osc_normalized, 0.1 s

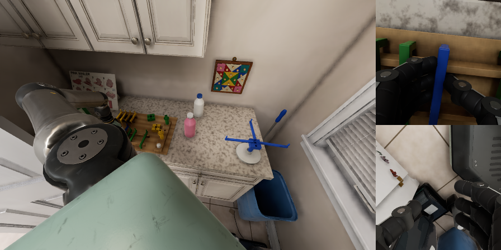R 59 -326 559, -1 0 -100, 0 100 0, 40, tips 0 -30 145, 23 28 146, 0 28 146, -23 28 146. L 138 752 963, -4 -10 -99, -60 80 -5, 6, tips 0 14 144, 23 -9 146, 0 -10 147, -23 -11 146. Base. Head 45 48. Camera 107 58 1665, 48 47 -74, 70 -71 0

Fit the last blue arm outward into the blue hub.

[0.000, 0.000, 0.000, 0.000, 0.000, 0.000, 0.36, 0.000, 0.000, 0.000, 0.000, 0.000, 0.000, 0.000, 0.000, 0.000, 0.000, 0.000, 0.000, 0.000, 0.000, 0.000, 0.000, 0.000, 0.000, 1.00, 0.000, 0.000, 0.000, 0.000, 0.000, 0.000, 0.000, 0.000, 0.000, 0.000, 0.000, 0.000, 0.000, 0.000, 0.000, 0.000, 0.000]
